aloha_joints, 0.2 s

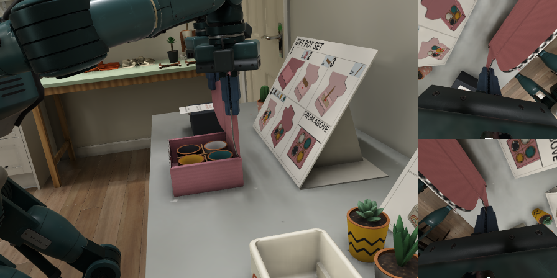R joints 99 30 -89 75 -84 97 -22, 550 -169 185, 1 0 -100, 92 -38 0, 2. L joints 96 14 -83 65 -88 100 -16, 552 62 187, 0 0 -100, -93 -37 0, 2. Torso joints 334. Base. Camera 432 -792 363, 10 93 -35, 98 -14 -10
[1.676, 0.240, -1.456, 1.140, -1.539, 1.737, -0.284, 0.02, 1.729, 0.522, -1.558, 1.303, -1.464, 1.690, -0.388, 0.02, 0.334, 0.000, 0.000, 0.000]

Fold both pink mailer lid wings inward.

[1.674, 0.248, -1.453, 1.165, -1.530, 1.736, -0.099, 0.04, 1.729, 0.533, -1.555, 1.330, -1.454, 1.684, -0.204, 0.04, 0.334, 0.000, 0.000, 0.000]
